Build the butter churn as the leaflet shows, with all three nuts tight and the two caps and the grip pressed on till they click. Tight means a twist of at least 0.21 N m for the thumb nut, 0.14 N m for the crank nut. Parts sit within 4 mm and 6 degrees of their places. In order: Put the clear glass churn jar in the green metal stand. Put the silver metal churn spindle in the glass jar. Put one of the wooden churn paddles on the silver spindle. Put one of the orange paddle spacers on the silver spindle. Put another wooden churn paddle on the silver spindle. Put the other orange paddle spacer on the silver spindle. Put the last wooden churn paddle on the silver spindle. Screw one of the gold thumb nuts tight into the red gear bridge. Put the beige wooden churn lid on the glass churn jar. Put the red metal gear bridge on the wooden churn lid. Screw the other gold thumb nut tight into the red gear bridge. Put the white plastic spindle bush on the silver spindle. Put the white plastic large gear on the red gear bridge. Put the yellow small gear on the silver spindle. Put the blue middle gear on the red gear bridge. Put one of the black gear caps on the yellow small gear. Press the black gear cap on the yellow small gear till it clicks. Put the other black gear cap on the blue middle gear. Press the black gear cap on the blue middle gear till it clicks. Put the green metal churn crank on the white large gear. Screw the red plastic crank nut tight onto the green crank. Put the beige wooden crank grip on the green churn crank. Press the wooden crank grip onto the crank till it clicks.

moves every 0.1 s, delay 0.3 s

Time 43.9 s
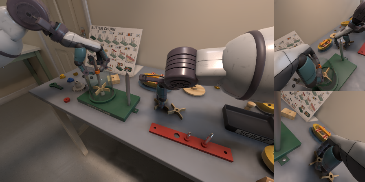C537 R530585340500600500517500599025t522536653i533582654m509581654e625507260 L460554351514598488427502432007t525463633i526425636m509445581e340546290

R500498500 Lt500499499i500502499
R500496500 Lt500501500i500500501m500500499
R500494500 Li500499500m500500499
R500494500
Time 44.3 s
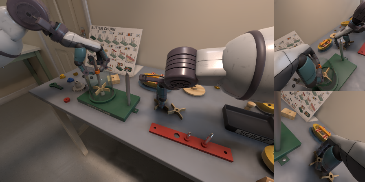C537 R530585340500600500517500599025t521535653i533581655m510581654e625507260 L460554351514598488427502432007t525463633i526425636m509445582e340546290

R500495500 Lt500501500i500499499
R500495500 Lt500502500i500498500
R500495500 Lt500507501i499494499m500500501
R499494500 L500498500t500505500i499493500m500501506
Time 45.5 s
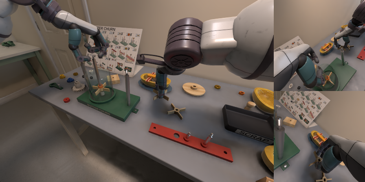C537 R526568341500600500514500599025t521535653i533581655m510581654e623499259 L460538353514598489427502432016t524467634i526416635m509446592e341535292

R452466518500489500500e465487523 L487523557503498503500
R450465515501489500500e465487521 L481523555504497504500e508490509
R449465511501489500500e465487519 L475522552504497504500
R449466507500489501500e465488517 L472523549504497504500
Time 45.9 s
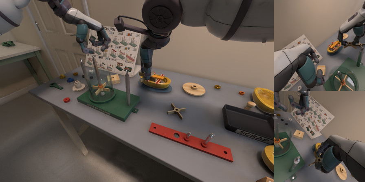C537 R509550348500600499501501600025t521535653i533581655m510581654e612490265 L458540374509599492429500430016t524467634i526416635m509446593e344520295

R449465504500489501500e465488515 L471520544504498504500
R449466500500489500500e464489514 L473519537504498503500
R448466497501489500500e463489513 L479513527503498502500
R449469496501489501500e464490511 L485509517502499502500
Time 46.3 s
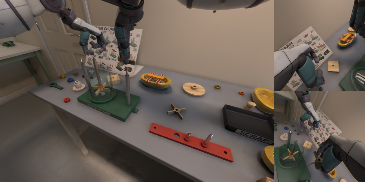C537 R488535353500600499484501599025t521535653i533581655m510581654e597485274 L447549396503600496432499427016t524467634i526416635m509446593e348516299

R455482496500490501500t503512497i499494498e470495510 L492505508
R465498497500492501500
R481511499
R494516500
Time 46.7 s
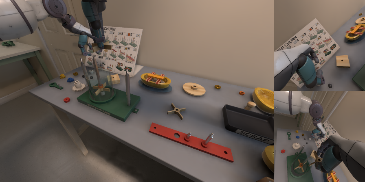C537 R466522352500600500468500595025t521535653i533581655m510581654e581479279 L440554406500600499433499426016t524467634i526416635m509446593e350515301

R501511500
R501504499
hold
hold
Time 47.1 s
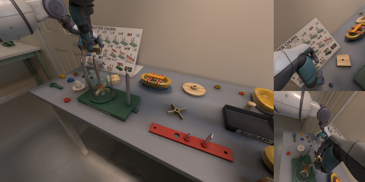C537 R459526351500600500464500593025t522535653i533581654m510581654e574481283 L439555406500600499433500426016t524467634i526416635m509446593e349515301

R501504501500496500500
R501508502500493501500
R502510502500495501500t501512497
R501511501500497500500
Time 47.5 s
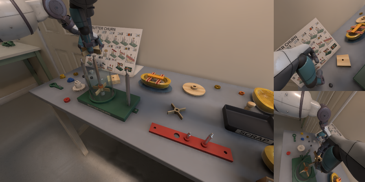C537 R459526351500600500463500593025t522535653i533581654m510581654e575482283 L439555406500600499433500426016t524467634i526416635m509446593e349515301

R500511499e502503501
R499513499e501503501
R500519500e502506502
R500528501e503511504
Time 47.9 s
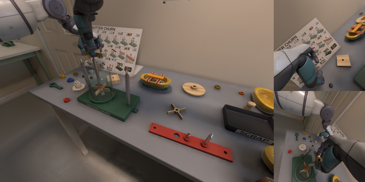C537 R459531352499600500457500590025t522535653i533581654m510581654e577486284 L439555406500600499433500426016t524467634i526416635m509446593e349515301

R501534501e504514505
R500535500e504515505
R500528499
R500520499
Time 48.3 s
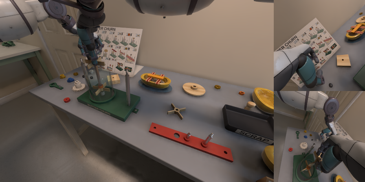C537 R459540352500600500457500590025t522535653i533581654m510581654e578489285 L439555406500600499433500426016t524467634i526416635m509446593e349515301

R500510500
hold
R500500500t500512497i500495499
hold
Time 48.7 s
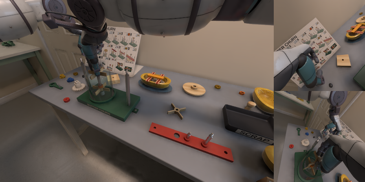C537 R459551351499600500457500590025t522535653i533581654m510581654e579494287 L439554406500600499433500426016t524467634i526416635m509446593e349515301

Rt500509498i500496499m499496499
Rt500503500i500498500m500498500 L502500500
Rt501500500i500500499m500500499 L503500500
Rt501500500i500501500m500501500 L503499499
